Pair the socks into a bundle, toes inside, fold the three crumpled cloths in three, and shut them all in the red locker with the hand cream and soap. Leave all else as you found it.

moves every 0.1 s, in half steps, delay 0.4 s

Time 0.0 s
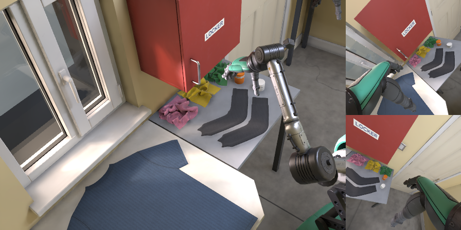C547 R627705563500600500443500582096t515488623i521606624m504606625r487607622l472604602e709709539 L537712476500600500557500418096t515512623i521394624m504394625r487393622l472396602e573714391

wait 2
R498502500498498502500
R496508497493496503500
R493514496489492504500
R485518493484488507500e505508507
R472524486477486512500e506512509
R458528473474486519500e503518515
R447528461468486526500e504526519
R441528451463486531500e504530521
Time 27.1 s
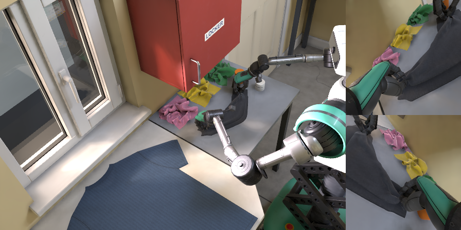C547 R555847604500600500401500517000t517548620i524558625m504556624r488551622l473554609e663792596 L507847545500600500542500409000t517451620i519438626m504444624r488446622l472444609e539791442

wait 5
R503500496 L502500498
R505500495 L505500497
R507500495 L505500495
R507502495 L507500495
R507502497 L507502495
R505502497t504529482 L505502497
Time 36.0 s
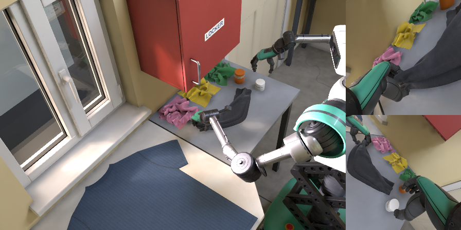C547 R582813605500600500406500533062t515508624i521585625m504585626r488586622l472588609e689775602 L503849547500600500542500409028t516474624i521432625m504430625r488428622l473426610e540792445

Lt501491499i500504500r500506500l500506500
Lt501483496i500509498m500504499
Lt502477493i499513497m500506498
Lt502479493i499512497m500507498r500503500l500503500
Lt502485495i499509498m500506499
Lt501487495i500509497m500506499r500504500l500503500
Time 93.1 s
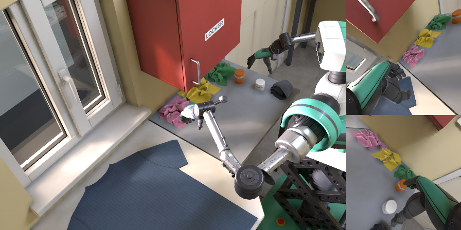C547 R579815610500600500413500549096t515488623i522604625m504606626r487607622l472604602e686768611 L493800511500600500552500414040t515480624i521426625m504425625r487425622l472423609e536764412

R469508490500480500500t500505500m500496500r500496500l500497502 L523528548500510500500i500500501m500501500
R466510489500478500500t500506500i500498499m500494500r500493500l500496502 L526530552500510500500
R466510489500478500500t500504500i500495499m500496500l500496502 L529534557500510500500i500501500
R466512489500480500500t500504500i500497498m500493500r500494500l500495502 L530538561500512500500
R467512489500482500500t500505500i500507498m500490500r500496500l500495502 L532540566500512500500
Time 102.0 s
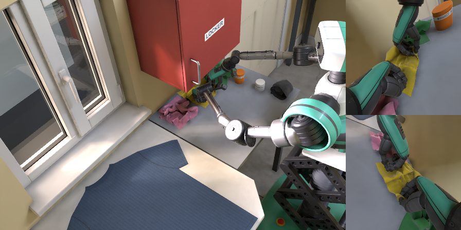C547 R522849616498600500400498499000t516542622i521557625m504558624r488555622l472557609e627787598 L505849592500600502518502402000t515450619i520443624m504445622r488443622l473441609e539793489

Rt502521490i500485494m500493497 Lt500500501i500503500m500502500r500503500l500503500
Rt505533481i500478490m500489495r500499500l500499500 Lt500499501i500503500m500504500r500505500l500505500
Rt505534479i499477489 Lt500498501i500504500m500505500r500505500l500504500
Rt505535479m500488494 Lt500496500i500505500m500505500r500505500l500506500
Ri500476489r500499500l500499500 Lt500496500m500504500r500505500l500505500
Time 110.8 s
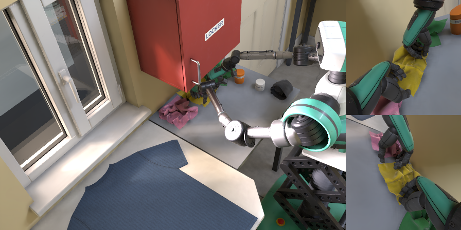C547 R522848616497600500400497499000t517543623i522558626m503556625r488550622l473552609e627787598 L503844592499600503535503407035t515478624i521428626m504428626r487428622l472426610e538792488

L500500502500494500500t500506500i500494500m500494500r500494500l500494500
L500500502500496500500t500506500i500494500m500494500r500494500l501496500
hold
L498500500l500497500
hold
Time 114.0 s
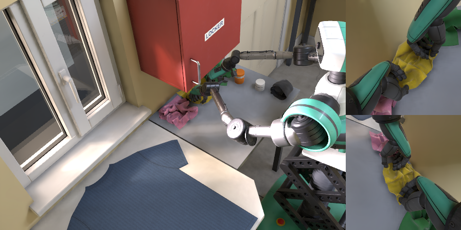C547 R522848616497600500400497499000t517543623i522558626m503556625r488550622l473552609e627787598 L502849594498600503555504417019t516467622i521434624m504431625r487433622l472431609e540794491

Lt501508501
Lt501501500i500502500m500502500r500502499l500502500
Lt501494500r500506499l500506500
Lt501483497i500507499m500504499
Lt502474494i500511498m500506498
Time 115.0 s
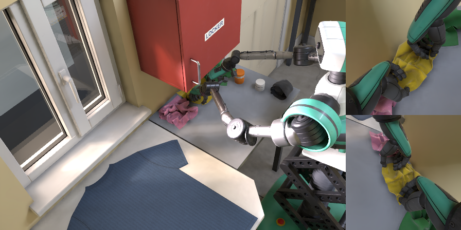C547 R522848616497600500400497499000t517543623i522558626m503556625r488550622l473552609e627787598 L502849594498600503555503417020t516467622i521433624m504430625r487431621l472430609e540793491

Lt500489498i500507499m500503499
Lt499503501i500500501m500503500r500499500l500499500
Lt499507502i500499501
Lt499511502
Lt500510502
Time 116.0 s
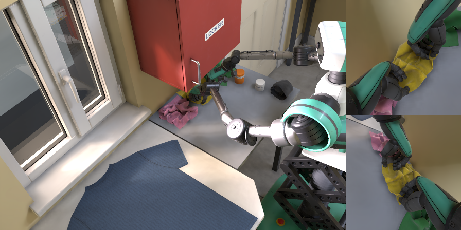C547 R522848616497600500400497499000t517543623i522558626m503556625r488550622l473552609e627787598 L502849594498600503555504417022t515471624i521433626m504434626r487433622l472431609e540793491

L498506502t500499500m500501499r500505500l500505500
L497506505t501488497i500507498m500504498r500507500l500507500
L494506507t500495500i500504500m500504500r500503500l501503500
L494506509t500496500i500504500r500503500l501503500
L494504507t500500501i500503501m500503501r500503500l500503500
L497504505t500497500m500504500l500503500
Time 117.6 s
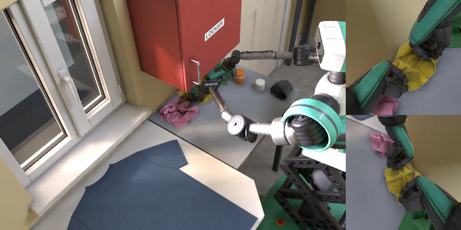C547 R522848616497600500400497499000t517543623i522558626m503556625r488550622l473552609e627787598 L500849596498600503555504417002t515463624i521447626m504445625r487446622l472444609e541792494

Lt503475490i498514494m500507496
Lt505460479i497522489m501511493
Lt507454472i496526486m501513492
Lt507456473m501513493
Lm500513493
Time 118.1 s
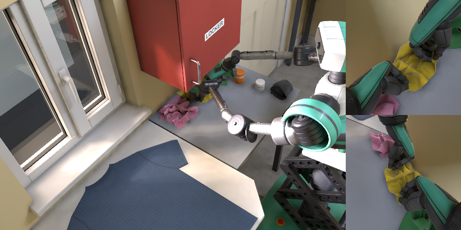C547 R522848616497600500400497499000t517543623i522558626m503556625r488550622l473552609e627787598 L500848596498600503555504417000t515462626i522450626m504449626r487452622l473451610e542792495

hold
hold
hold
R502500498 L503506496m500514493
R505498497 L504506493
R507492495 L507504487
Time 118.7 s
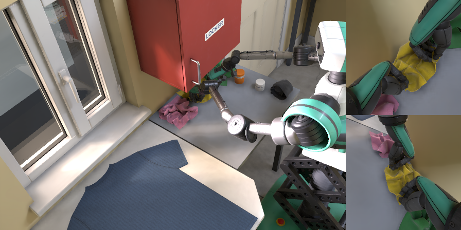C547 R522848616497600500400497499000t517543623i522558626m503556625r488550622l473552609e627787598 L500848596497600503555504417000t515458624i522451625m505449625r487453622l473451610e542792495

R509488494 L509502484
R512488492 L512502482t508462475
R514490493 L512502482
R518490491 L515500478
R521492488500502500500 L517498475498502498500
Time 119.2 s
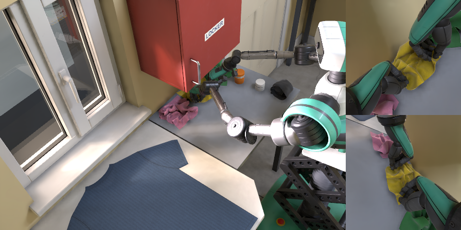C547 R523847615498600500400498499000t517543623i522558626m503555625r488550622l473552609e629787599 L501848595497600503555504417000t513454623i522452625m502449626r487453622l473451610e541793493

R526494483e531496517 L520496471498504498500
R533494480500502500500 L523494468498506498500m503515492
R537492479500504498500 L528492463498506498500
R539494477 L530492461498506500500e487506453
R540494475498504498500 L530492461498506500500
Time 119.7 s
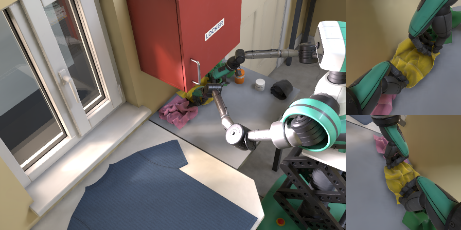C547 R528845613498600500400498500000t517543623i522558626m503555625r488550622l473552609e635787602 L505848589498600502555503416000t513453623i522452625m502449626r487453622l473451610e539796485

R542494476498504498500 L530492461498508498500
R540494475500504498500 L530492461498508498500
R540496475500504498500 L528492463498508498500
R535496479498504498500 L525494466498508498500
R530496482498504498500 L522494472498506500500
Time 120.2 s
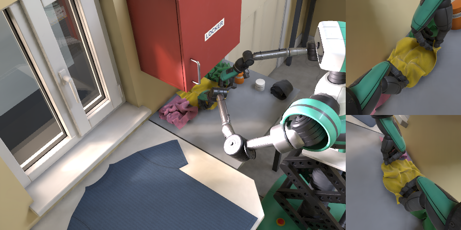C547 R538843606499600500400499503000t517543623i522558626m503555625r488550622l473552609e646787606 L512846579499600501550502413000t514453623i522452625m503449626r487453622l473451610e536798474

R526498485 L519496477498504500500
R518500489500502500500 L514496482498504498500
R509500494500502500500 L508498489
Ri497474488
hold
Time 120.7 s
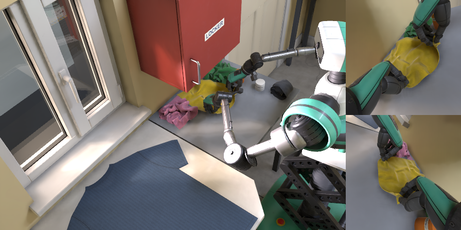C547 R547842600500600500400500507000t517543623i522558626m503555625r488550622l473552609e655787608 L519844570499600500544501410000t514453623i522452625m503449626r487453622l473451610e535799463

hold
Rt504537477i497474488
hold
hold
R503494495500502500500i498473487 L502494492
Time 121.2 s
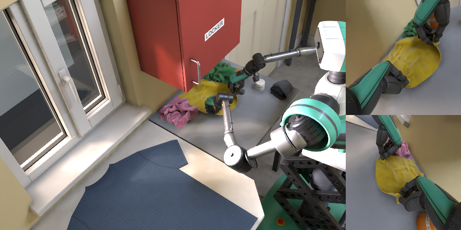C547 R549842599500600500400500508000t517543623i523558626m503555625r488550622l473552609e657787608 L520844568500600500543500410000t514453623i522452625m503449626r487453622l473451610e535799461

R509490487500504502500 L506490481502498502500
R514486480499506504500 L508484469504494503500
R517482475501508504500 L510480463504494503500
R518476473501508504500 L512476460505494503500
R520474473501510506500e522492504 L513474458505494503500
R517472475500510508500 L512470462505494503500
R517472477502508509500 L513468466505494503500
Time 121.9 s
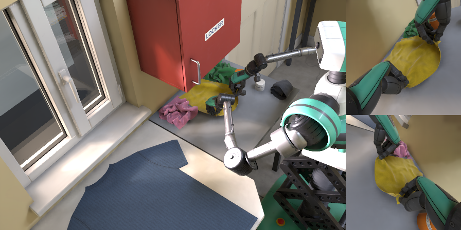C547 R551841597498600500401498511000t517543623i522558626m503555625r488550622l473552609e659787609 L521842564499600501545501411000t514453623i522452625m503449626r487453622l473451610e534799457

R515470477502508509500 L514468470507494504500
R514464480502508509500 L511464476509494506500
R514458482502508511500 L513458476511494508500e498484469
R514454482503508515500 L513452478513494509500
R514452482505510517500 L513450478513496509500
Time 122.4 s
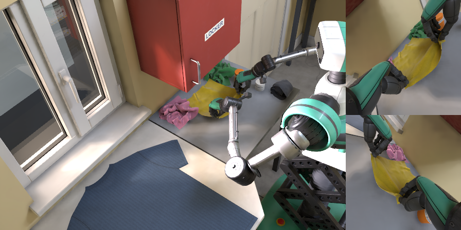C547 R555834590492600502402492519000t517543623i522558626m503555625r488550622l473552609e665786609 L524835554496600507550508414000t514453623i522452625m503449626r487453622l473451610e534797445

R514452482505510517500 L512450480513496509500
R513454486505508515500 L510454482513494509500
R511458488503506513500 L509456486513494509500
R508466489502506511500 L506464489511496508500
R506474493502504509500 L506472491507498506500
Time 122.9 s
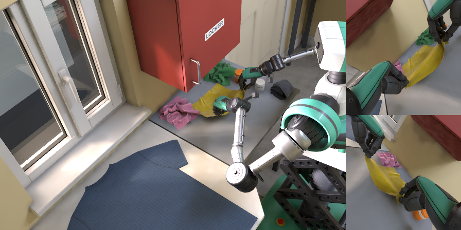C547 R558822585480598506406479526000t517543623i522558626m503555625r488550622l473552609e670785609 L527823548488598517554521418000t514453623i522452625m503449626r487453622l473451610e534794435

R503484496503502507500 L503486495504500503500
Rm501487493
R500500498500500500500
Rr500499500
Rl500499500
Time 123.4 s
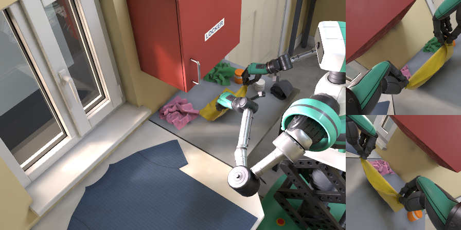C547 R560812582469594511411467531000t517544623i522558626m503555625r488550622l473552609e673784609 L529812545481594527555533423000t514453623i522452625m503449626r487453622l473451610e535791430

R500498500
Rm504488494
hold
hold
Rm500487493
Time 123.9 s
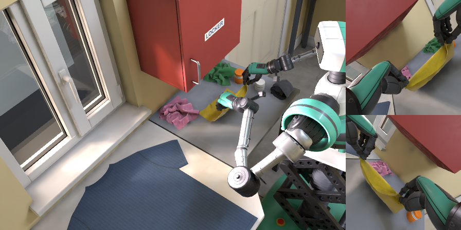C547 R560811582468594511411466531000t516544622i522558626m501555625r488549622l473551610e673785609 L529812545480594528555534423000t514453623i522452625m503449626r487453622l473451610e535791430

hold
hold
hold
hold
hold
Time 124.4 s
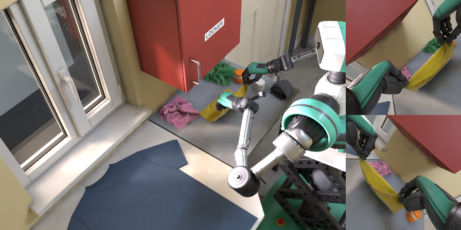C547 R560811582468594511411466531000t517544623i522558626m503555626r488549622l473551609e673784609 L529812545480594528555534423000t514453623i522452625m503449626r487453622l473451610e535791430

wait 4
B497500500
B486500500
B471500500
B458500499
B453500499
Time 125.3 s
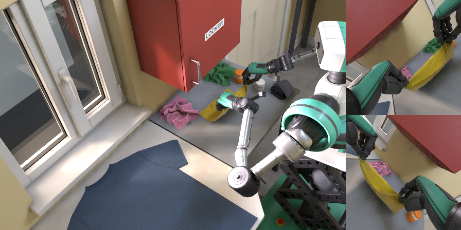C547 R560811582468594511411466531000t517544623i522558626m502555625r488549622l473551609e673784609 L529812545480594528554534423000t514453623i522452625m503449626r487453622l473451610e535791430

B457500499
B469500500
B485500500
hold
hold
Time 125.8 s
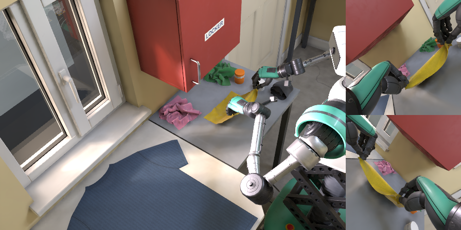C547 R574811571468594511411466531000t516544623i522558626m502555625r488549622l473551609e686784599 L542811534480594528554534423000t514453623i522452625m503449626r487453622l473451610e548791419

hold
R505496497
hold
hold
hold
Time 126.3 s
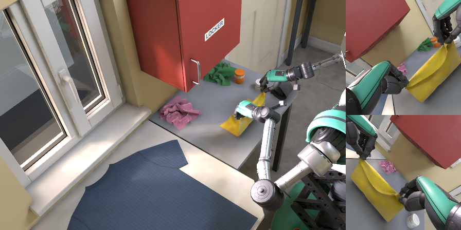C547 R579811567468594511411466532000t517544622i522558626m502555625r488549622l473551609e693784593 L547812530481594527554534423000t514453623i522452625m503449626r487453622l473451610e554791414

hold
hold
hold
hold
R503494496498500498500 L503494496498500498500
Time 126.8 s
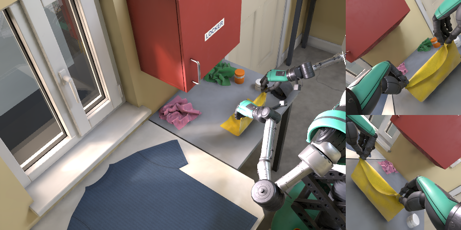C547 R580811567468594511411466531000t516544622i522558626m502555625r488549622l473551609e693784593 L548812529480594528554534423000t514453623i522452625m503449626r487453622l473451610e554791414

R507488495497498493500 L507488493495502497500
R510480492498496489500 L510480490491502496500
R512476490497496487500 L513474488489504494500
R513470486497496485500 L515470489487504491500
R515468487495496485500 L517468487486504491500
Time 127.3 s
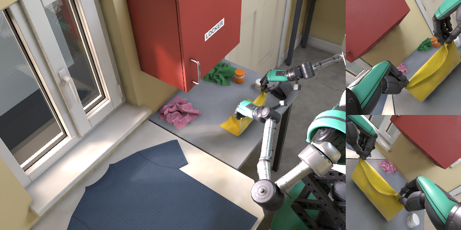C547 R580811566468594511411467532000t517544623i522558626m502555625r488549622l473551609e693784593 L548811529481594527555533423000t514453623i522452625m503449626r487453622l473451610e554791414

R517468487495496483500 L517468485486504491500
R517468487495496483500 L518468483486504491500
R515468485495496483500 L517468485484504491500
R515468487495496483500 L517468485486504491500
R515472489495496485500 L515472487487504491500
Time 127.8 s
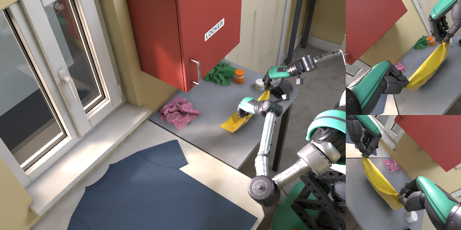C547 R584804563479598507407478529000t517544623i522558626m502555625r488549622l473551609e689781595 L552805526488598518554522419000t514453623i522452625m503449626r487453622l473451610e551788417

R512476490497498487500 L513476488487504491500
R510482492498498489500 L510480492491502494500
R507486493498498491500 L507486493493502496500
L503492496
hold
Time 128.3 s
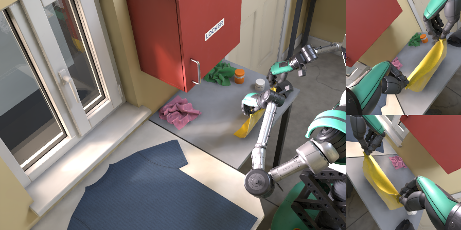C547 R588796559494600502404494526000t517544623i522558626m502555625r488549622l473551609e683777597 L557796521496600505552507415000t514453623i522452625m503449626r487453622l473451610e547785423

hold
hold
hold
hold
R507504495498500498500 L505506495498500498500
